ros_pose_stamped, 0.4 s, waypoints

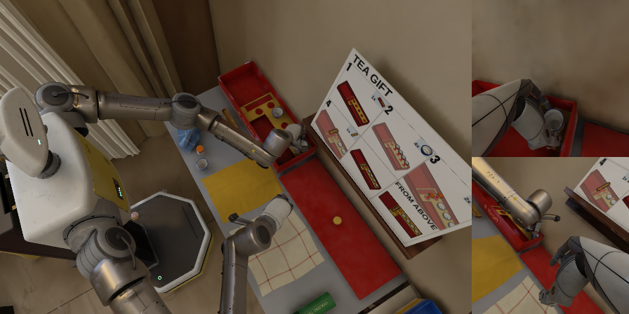R 540 -307 183, 16 6 -98, 92 34 17, 35, tips 13 16 134, 16 86 136, 7 47 80, -11 43 71. L 791 -106 64, 23 -25 -94, -73 -69 0, 32, tips 13 -17 134, 16 -84 135, 7 -47 80, -11 -43 71. Base. Camera 364 -469 1169, 14 37 -92, 88 -48 -6
right_pose: {position: {x: 0.5402, y: -0.3068, z: 0.1827}, orientation: {x: 0.568, y: 0.819, z: 0.072, w: 0.047}}
right_gripper: {position: 0.0345}
right_thumb: {thumb_x: 0.0128, thumb_y: 0.0156, thumb_z: 0.1341}
right_index: {index_x: 0.0164, index_y: 0.0858, index_z: 0.1357}
right_middle: {middle_x: 0.0068, middle_y: 0.0470, middle_z: 0.0799}
right_ring: {ring_x: -0.0108, ring_y: 0.0434, ring_z: 0.0711}
left_pose: {position: {x: 0.7909, y: -0.1060, z: 0.0643}, orientation: {x: 0.904, y: -0.391, z: 0.159, w: 0.070}}
left_gripper: {position: 0.0319}
left_thumb: {thumb_x: 0.0131, thumb_y: -0.0171, thumb_z: 0.1340}
left_index: {index_x: 0.0162, index_y: -0.0838, index_z: 0.1355}
left_middle: {middle_x: 0.0068, middle_y: -0.0466, middle_z: 0.0799}
left_ring: {ring_x: -0.0107, ring_y: -0.0431, ring_z: 0.0708}
base: {forward: 0.0000, left: 0.0000, turn_left: 0.000}

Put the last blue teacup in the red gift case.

right_pose: {position: {x: 0.5403, y: -0.3068, z: 0.1827}, orientation: {x: 0.568, y: 0.819, z: 0.072, w: 0.047}}
right_gripper: {position: 0.0347}
right_thumb: {thumb_x: 0.0133, thumb_y: 0.0156, thumb_z: 0.1342}
right_index: {index_x: 0.0164, index_y: 0.0862, index_z: 0.1357}
right_middle: {middle_x: 0.0068, middle_y: 0.0478, middle_z: 0.0792}
right_ring: {ring_x: -0.0108, ring_y: 0.0433, ring_z: 0.0709}
left_pose: {position: {x: 0.7910, y: -0.1051, z: 0.0720}, orientation: {x: 0.904, y: -0.391, z: 0.159, w: 0.070}}
left_thumb: {thumb_x: 0.0126, thumb_y: -0.0171, thumb_z: 0.1340}
left_middle: {middle_x: 0.0068, middle_y: -0.0467, middle_z: 0.0802}
left_ring: {ring_x: -0.0107, ring_y: -0.0430, ring_z: 0.0702}
base: {forward: 0.0000, left: 0.0002, turn_left: 0.000}
